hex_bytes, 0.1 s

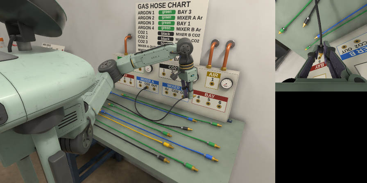R 257 363 769, 22 97 8, -33 0 95, 15. Base. Camera 519, 0 41 91, 100 1 0

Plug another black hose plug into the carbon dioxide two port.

8818F37517D780A708FFF800800800
